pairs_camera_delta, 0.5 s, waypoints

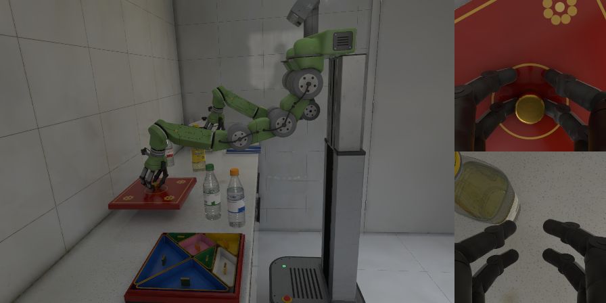R -80 -97 1632, -18 80 58, 84 -18 51, 27, tips 18 -22 146, 18 22 146, -18 22 146, -18 -22 146. L -317 140 1226, -23 87 44, 59 -24 77, 27, tips 18 22 146, 18 -22 147, -18 -16 145, -18 17 144. Base. Camera 538, -6 -96 -26

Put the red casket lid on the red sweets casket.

R: position x=+0 y=+0 z=-1 rotation rx=+0.0 ry=+0.0 rz=+0.1 thumb thumb_x=+0 thumb_y=+0 thumb_z=+0 index index_x=+0 index_y=+0 index_z=+0 middle middle_x=+0 middle_y=+0 middle_z=+0 ring ring_x=+0 ring_y=+0 ring_z=+0 | L: position x=-4 y=+34 z=-187 rotation rx=+0.0 ry=+0.0 rz=-0.3 grip=+1 thumb thumb_x=+0 thumb_y=+0 thumb_z=+0 index index_x=+0 index_y=-1 index_z=+0 middle middle_x=+0 middle_y=+16 middle_z=-7 ring ring_x=+0 ring_y=-16 ring_z=-7 | base forward=+0 left=+0 turn_left=+0.0
